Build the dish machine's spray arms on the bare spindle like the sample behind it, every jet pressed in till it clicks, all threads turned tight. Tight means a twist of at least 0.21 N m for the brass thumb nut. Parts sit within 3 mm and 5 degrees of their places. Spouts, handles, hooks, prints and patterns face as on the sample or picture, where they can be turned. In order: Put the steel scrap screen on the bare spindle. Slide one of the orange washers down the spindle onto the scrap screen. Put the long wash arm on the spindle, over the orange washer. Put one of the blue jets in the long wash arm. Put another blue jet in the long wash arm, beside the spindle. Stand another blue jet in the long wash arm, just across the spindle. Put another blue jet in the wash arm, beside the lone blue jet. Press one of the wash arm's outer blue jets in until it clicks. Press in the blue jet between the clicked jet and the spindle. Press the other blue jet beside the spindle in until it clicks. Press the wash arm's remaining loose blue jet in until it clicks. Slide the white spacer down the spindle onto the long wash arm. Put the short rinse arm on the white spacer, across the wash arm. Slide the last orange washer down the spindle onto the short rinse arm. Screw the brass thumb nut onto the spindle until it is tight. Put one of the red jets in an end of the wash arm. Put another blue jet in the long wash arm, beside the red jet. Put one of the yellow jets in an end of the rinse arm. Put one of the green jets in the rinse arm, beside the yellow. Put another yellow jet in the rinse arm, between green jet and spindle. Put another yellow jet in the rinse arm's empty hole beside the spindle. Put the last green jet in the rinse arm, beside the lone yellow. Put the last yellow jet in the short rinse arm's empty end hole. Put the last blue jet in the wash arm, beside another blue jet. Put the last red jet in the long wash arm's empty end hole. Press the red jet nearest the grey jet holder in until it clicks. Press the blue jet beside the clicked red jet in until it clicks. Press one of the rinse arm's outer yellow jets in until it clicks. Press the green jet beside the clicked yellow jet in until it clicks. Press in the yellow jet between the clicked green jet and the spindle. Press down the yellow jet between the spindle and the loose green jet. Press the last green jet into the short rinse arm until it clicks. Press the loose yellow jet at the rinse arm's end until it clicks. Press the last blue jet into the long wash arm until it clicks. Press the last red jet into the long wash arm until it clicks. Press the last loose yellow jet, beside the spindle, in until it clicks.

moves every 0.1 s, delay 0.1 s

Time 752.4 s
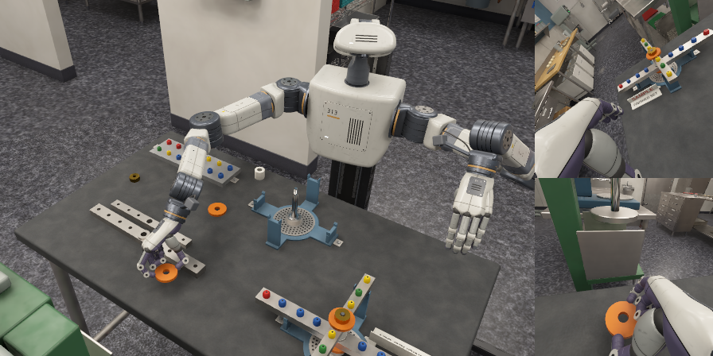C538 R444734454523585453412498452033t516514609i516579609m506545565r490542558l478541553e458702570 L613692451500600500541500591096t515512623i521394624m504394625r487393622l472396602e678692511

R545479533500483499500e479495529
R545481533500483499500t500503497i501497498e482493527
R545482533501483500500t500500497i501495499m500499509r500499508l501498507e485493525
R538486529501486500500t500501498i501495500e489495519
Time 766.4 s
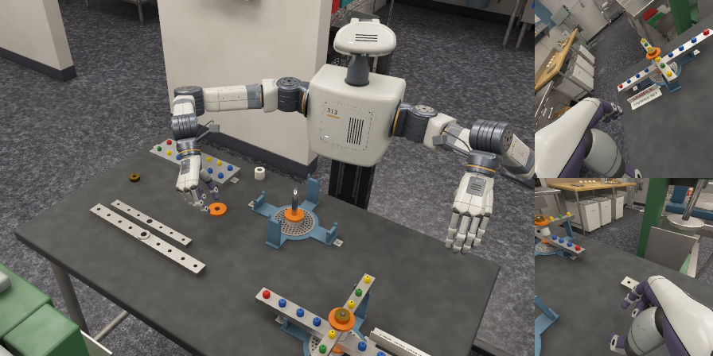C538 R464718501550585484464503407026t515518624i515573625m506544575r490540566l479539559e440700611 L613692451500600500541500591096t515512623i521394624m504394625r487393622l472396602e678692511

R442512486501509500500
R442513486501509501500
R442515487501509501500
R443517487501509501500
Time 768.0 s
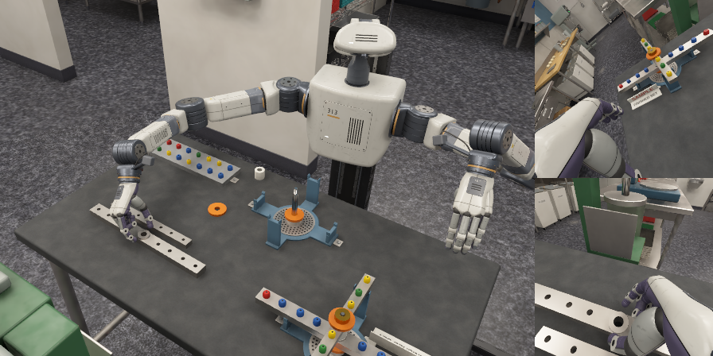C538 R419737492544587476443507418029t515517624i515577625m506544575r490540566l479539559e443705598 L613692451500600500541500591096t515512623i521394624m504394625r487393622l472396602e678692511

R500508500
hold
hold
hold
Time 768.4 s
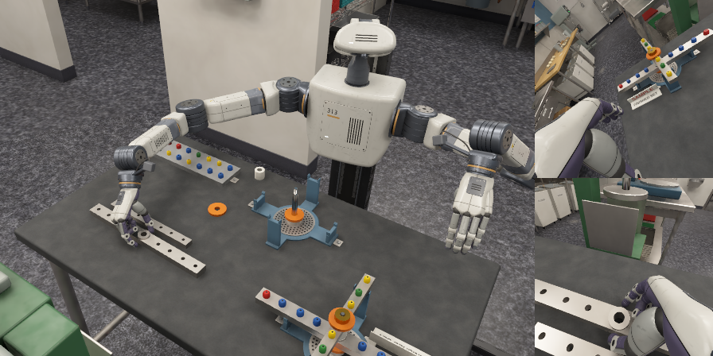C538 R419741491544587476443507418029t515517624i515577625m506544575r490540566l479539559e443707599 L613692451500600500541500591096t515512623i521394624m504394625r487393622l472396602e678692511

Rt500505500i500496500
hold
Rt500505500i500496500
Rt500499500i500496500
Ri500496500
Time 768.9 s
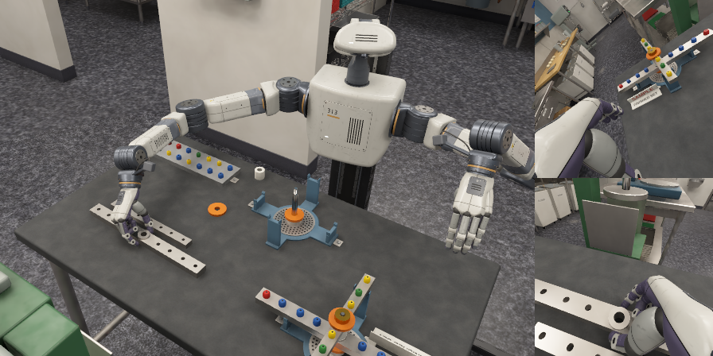C538 R419741492544587476443507418023t515520624i515573625m506544575r490540566l479539559e443707599 L613692451500600500541500591096t515512623i521394624m504394625r487393622l472396602e678692511

Ri500496500
Ri500496500
Ri500496500
Ri500496500
Rt500508499i500494498m500500499
Rt502524495i503479493m500500497r500501498l500500498
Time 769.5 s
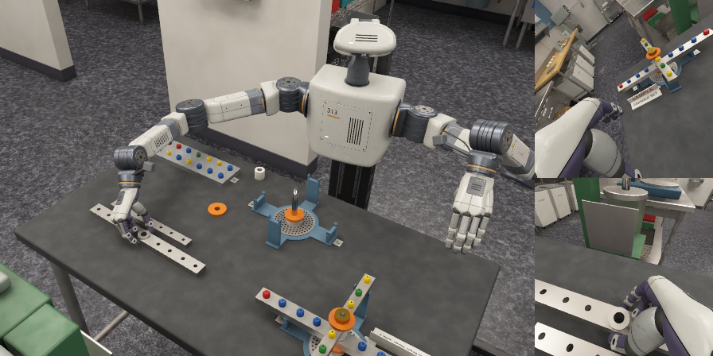C538 R419741491544587476443507418022t515518624i515568625m506544574r490540566l479539559e443707599 L613692451500600500541500591096t515512623i521394624m504394625r487393622l472396602e678692511

Rt504537488i506466485r500500497
Rt504540484i506463482m500500497r500500497l501500497
Rt504541484i507462481m500500497r500500497
R500500500m500500497r500500497l501501498
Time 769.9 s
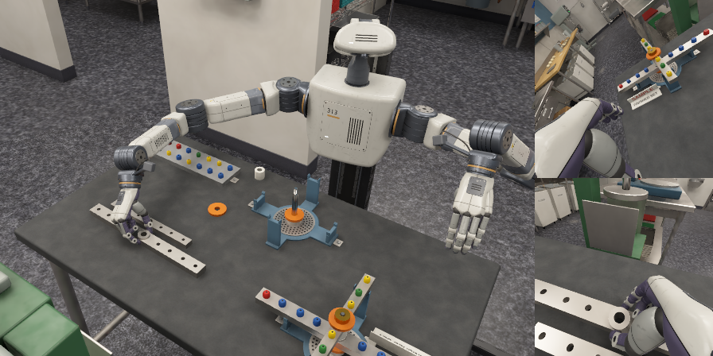C538 R419741492544587476443507418018t515522624i516566625m507544571r490540563l479539557e443707599 L613692451500600500541500591096t515512623i521394624m504394625r487393622l472396602e678692511

Rm500500497r500500497l500500498
Rm500500497r500500497l500500498
hold
Rm500500497r500501497l500501498
hold
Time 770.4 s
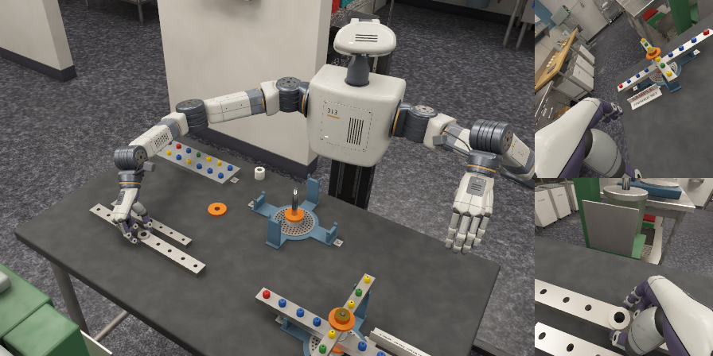C538 R419741491544587476443507418018t515522624i515566625m507544567r490540559l479540554e443707599 L613692451500600500541500591096t515512623i521394624m504394625r487393622l472396602e678692511

R502494500m500500497l500501498e499494501
R505483501m500501498r499501499
R516471503
R532464508
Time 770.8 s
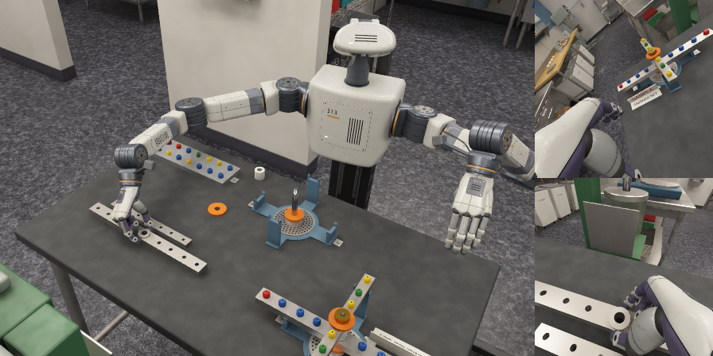C538 R420738491544587477443507418018t514522624i515566625m507544563r490541557l478541552e442705599 L612692451500600500541500591096t515512623i521394624m504394625r487393622l472396602e678692511

R547464511m500500499r500501499l500501499
R554468513500499499500
R556473513500499499500
R557476513e496490514
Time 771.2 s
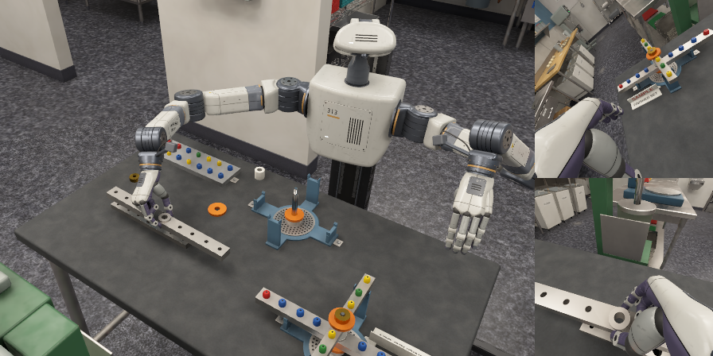C538 R437726495544586477443507418018t514522624i515566625m507545563r490542556l478542551e440701606 L613692451500600500541500591096t515512623i521394624m504394625r487393622l472396602e678692511

R557478513e498489511
R558478513e499489505
R558480513500499500500e500491501
R559480513t507540483r500501499e501490497
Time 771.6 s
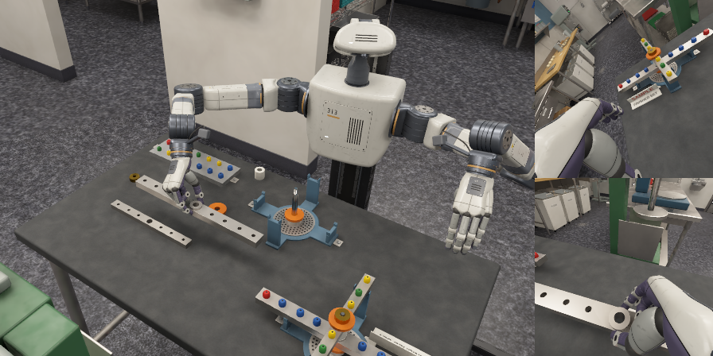C538 R458718499544586476443507418018t514522624i515566625m507545562r490542556l478542551e440698611 L613692451500600500541500591096t515512623i521394624m504394625r487393622l472396602e678692511

R558481513
R559482514501499499500
R559482514
R559484514
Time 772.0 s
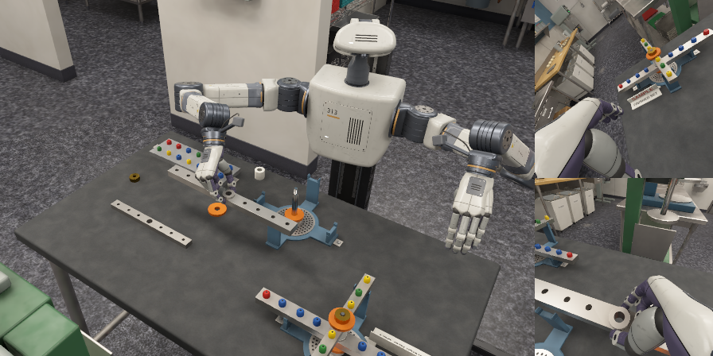C538 R481711503545586477444507418018t515523624i515567625m507545562r490543556l478542551e440694609 L613692451500600500541500591096t515512623i521394624m504394625r487393622l472396602e678692511

R559485513500499500500
R559486513e509486475
R559487513e512482472
R560488514e514480470
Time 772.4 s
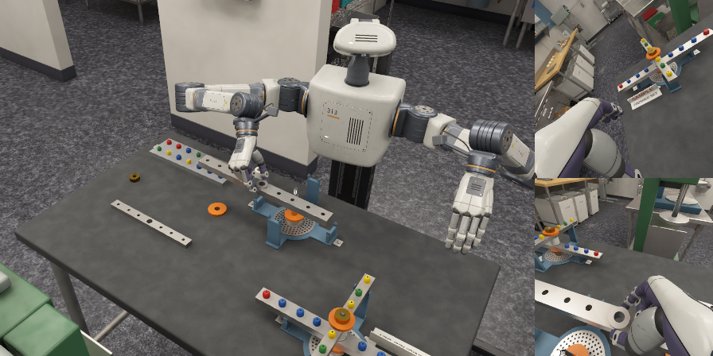C538 R503706508545586477444507417018t515523624i515567625m507545562r490543556l478542551e442690601 L612692451500600500541500591096t515512623i521394624m504394625r487393622l472396602e678692511

R554493513
R543500510500499500500
R528505506
R514504503
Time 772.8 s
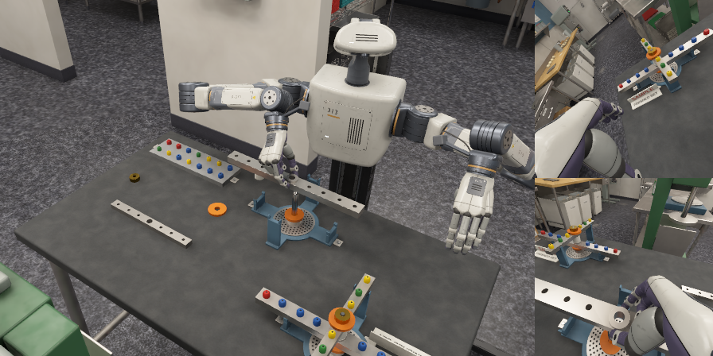C538 R522705511545587477445507417018t515523624i515567625m507545562r490543556l478542551e447684590 L613692451500600500541500591096t515512623i521394624m504394625r487393622l472396602e678692511

hold
hold
R499498501
hold
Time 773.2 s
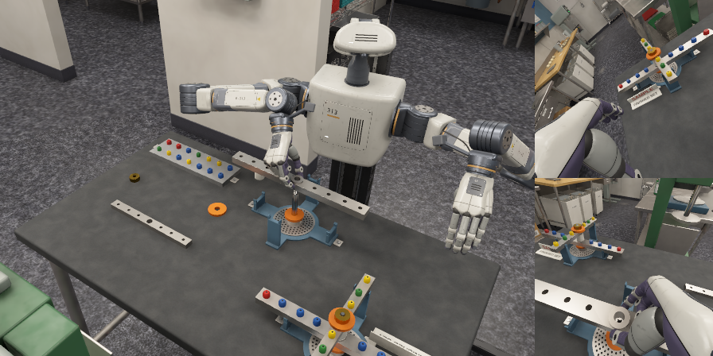C538 R524706512545587477445507417018t515523624i515567625m507545562r490543555l478542551e449684587 L613692451500600500541500591096t515512623i521394624m504394625r487393622l472396602e678692511

hold
R499507499
R498516498499499499500
R499521499
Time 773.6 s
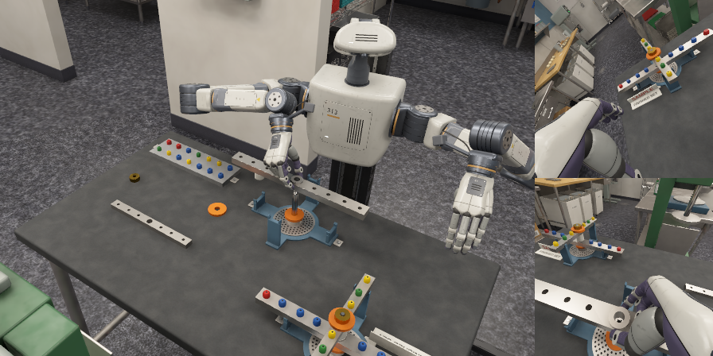C538 R524707511545587477445507417018t515523624i515567625m507545562r490543555l478542551e448684587 L613692451500600500541500591096t515512623i521394624m504394625r487393622l472396602e678692511

R499521500
R500525500
R500532500e498514502
R500537500e498516502
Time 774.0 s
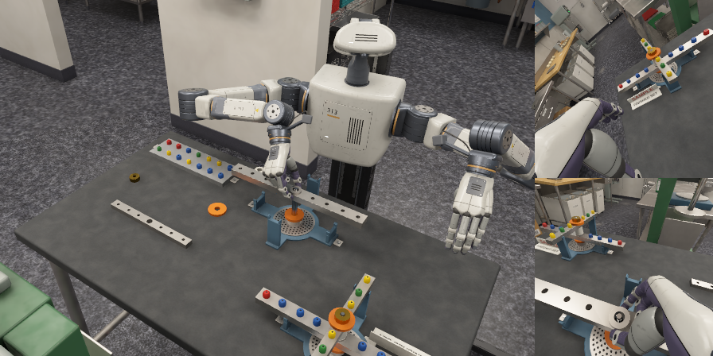C538 R524716511546586477446507416018t515523624i515567625m507545562r490543555l478542551e447690588 L613692451500600500541500591096t515512623i521394624m504394625r487393622l472396602e678692511

R500537501e498518502
R500531501e499516501
R500521500e499512501
R500509500e499504501
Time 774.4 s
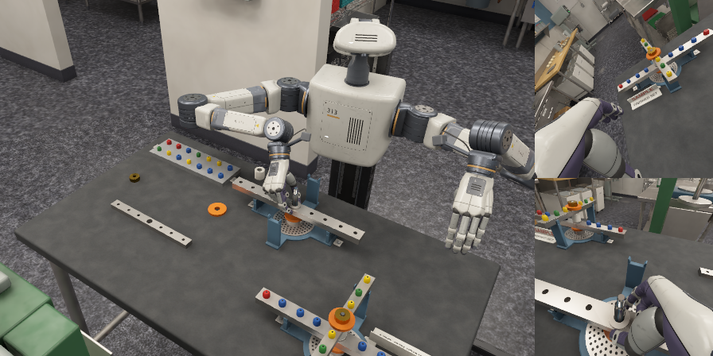C538 R524730511546586477446507416018t515523624i515567625m507545562r490543555l478542551e446696589 L612692451500600500541500591096t515512623i521394624m504394625r487393622l472396602e678692511

Rt504540483
hold
hold
hold
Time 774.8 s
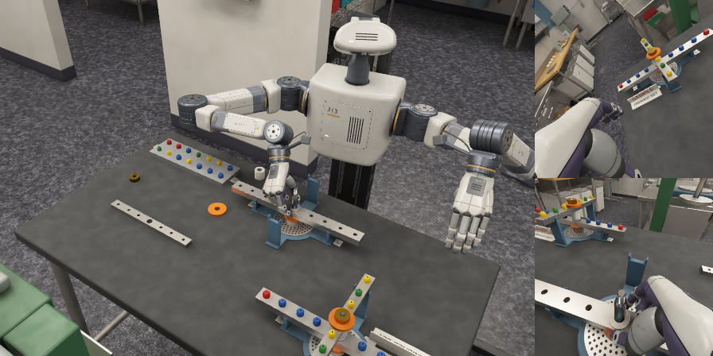C538 R524731511546586477446506416018t515523624i515567625m507545562r490543555l478542551e446697589 L613692451500600500541500591096t515512623i521394624m504394625r487393622l472396602e678691511

R500500500t502521494i503479493
R499499500t501500500i500499500
Rt500498500i500502500
R498496501t500497500i500504500
R494489503t500492500i500509500m500499503r500499502l500499501
R489481506t500494500i500509500m500499507r500498506l501497503
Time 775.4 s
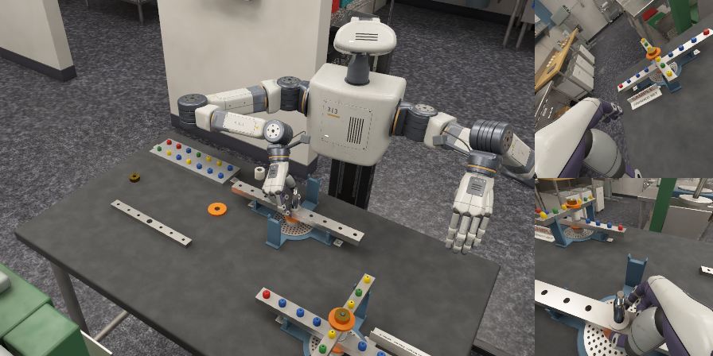C538 R523730511546586477446507416023t515519624i515570625m507545562r490543556l478542551e446697589 L613692451500600500541500591096t515512623i521394624m504394625r487393622l472396602e678691511

R486475507t500497500i500505500m500498507r500499504l500499504
R485473507500500501500t500501500m500499507r500497504l500499503
R485473508500499501500t500502500m499500505r500499505l500500506
R483475510500497502500
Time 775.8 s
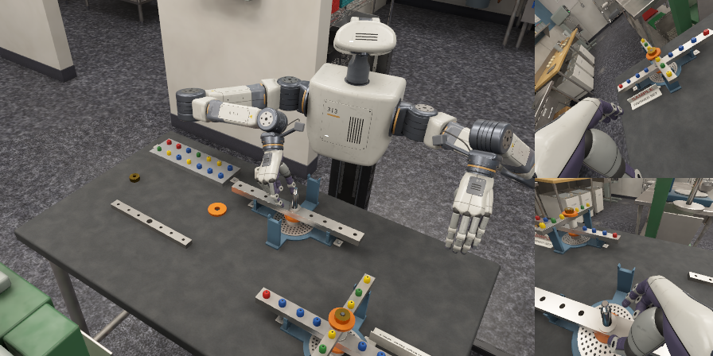C538 R518721514545586477446506416030t515515624i515577625m507543571r490540561l478540555e444694594 L613692451500600500541500591096t515512623i521394624m504394625r487393622l472396602e678691511

R477483517500491505500m500501502
R471492524500486509500t500501500r500500502
R467500530499483511500r500500501
R466504531499483511500m500500501
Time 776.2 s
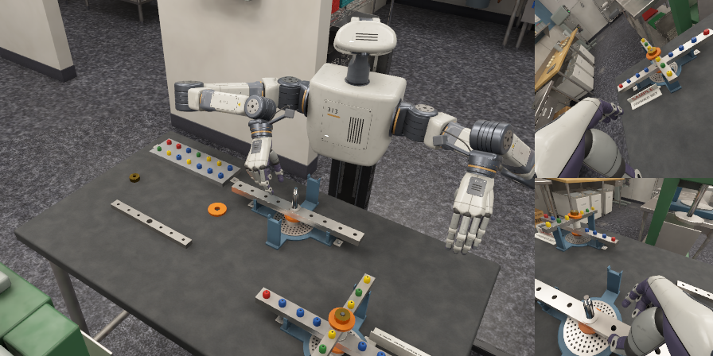C538 R509716521541590483456502410029t515516624i515577625m506544574r490540565l478540559e441692605 L613692451500600500541500591096t515512623i521394624m504394625r487393622l472396602e678691511

R466507530499482511500
R466508530500482511500
R466509530500482511500
R466510531500482511500
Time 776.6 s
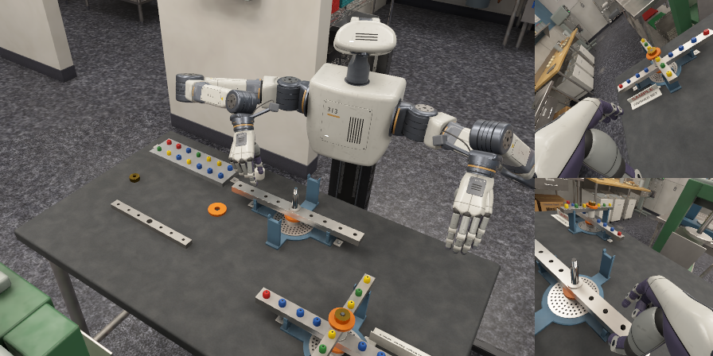C538 R497718534531595490478497403028t515517624i515577625m506543574r490540566l478540559e439694625 L613692451500600500541500591096t515512623i521394624m504394625r487393622l472396602e678691511

R466511531499482511500
R467512531499482512500
R467513531500482512500
R467514531500482512500
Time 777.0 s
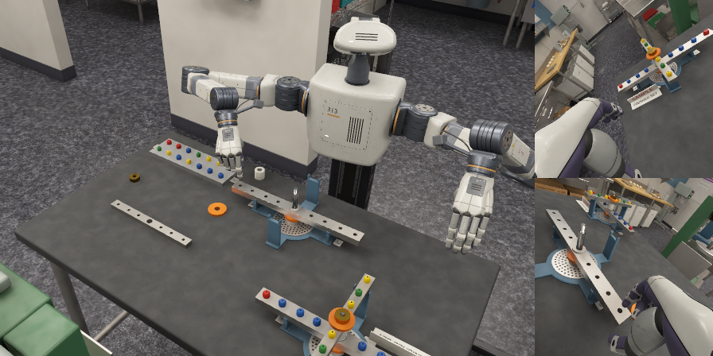C538 R484723546518598495502495400028t515517624i515577625m506543574r490540566l478540559e441697644 L613692451500600500541500591096t515512623i521394624m504394625r487393622l472396602e678691511

R466516530500482511500e513505540
R467519530499483511500e513504537
R474522524500486509500e511504529
R481522517500490507500e508501521
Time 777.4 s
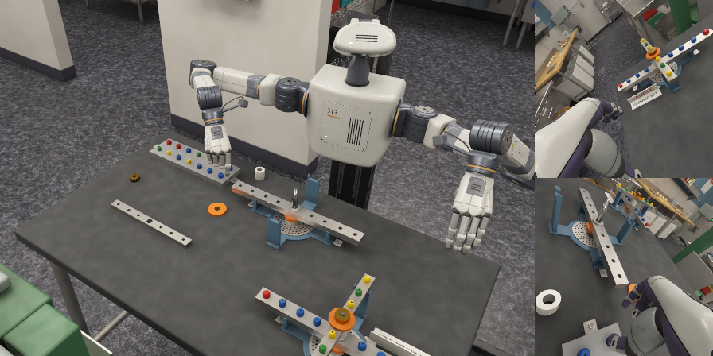C538 R471729558505600498524497403028t515517624i515577625m506543574r490540566l478540559e446698659 L613692451500600500541500591096t515512623i521394624m504394625r487393622l472396602e678692511

R491516509500494503500e505501511
hold
hold
hold
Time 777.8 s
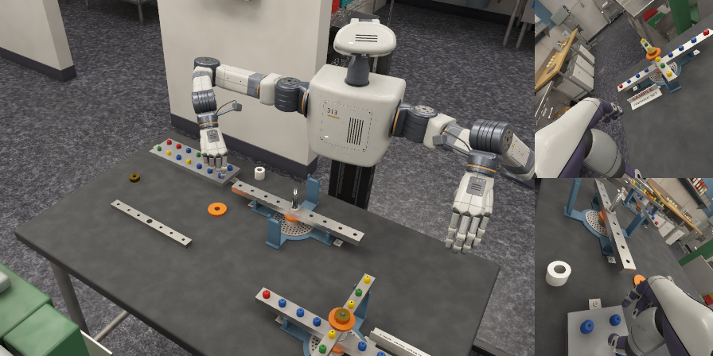C538 R468734561501600498531498405028t515517624i515577625m506543574r490540566l478540559e449698665 L613692451500600500541500591096t515512623i521394624m504394625r487393622l472396602e678692511

R501505498t500505500i500495500
R501509497500500501500
R501512498
R501509499t500504500i500496500
R500506500i500496500
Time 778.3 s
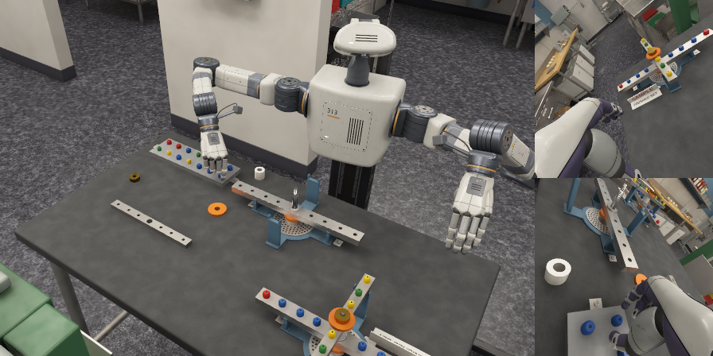C538 R468737560500600498531498405022t515521624i515573625m506543574r490540566l478540559e448698664 L613692451500600500541500591096t515512623i521394624m504394625r487393622l472396602e678692511

Rt500503500i500496500
Rt500504500i500496500
Rt500504500i500496500
Rt500505500i500496500
